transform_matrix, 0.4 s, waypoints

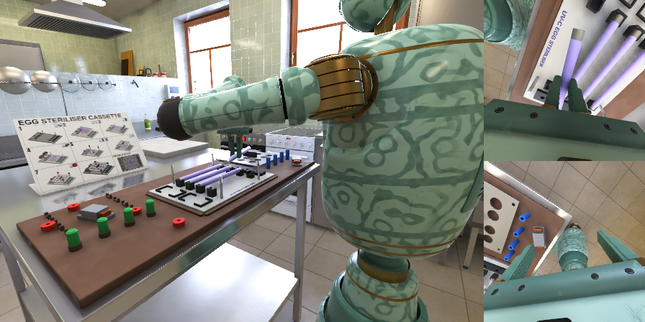R 425 -338 212, 0 0 -100, -57 -82 0, 110. L 438 148 134, 1 -1 -100, 90 43 0, 15. Base. Camera -160 669 323, 71 -65 -26, -68 -73 -3
right matrix: 0.818 -0.575 -0.001 0.425 -0.575 -0.818 0.000 -0.338 -0.001 0.000 -1.000 0.212; gripper: 0.110
left matrix: -0.434 0.901 0.006 0.438 0.901 0.434 -0.011 0.148 -0.013 0.001 -1.000 0.134; gripper: 0.015
base: 0.000 0.000 0.000

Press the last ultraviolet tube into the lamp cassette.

right matrix: 0.818 -0.575 -0.001 0.425 -0.575 -0.818 -0.001 -0.338 0.000 0.002 -1.000 0.212
left matrix: -0.171 0.985 0.002 0.419 0.985 0.171 -0.001 0.203 -0.001 0.002 -1.000 0.121; gripper: 0.000
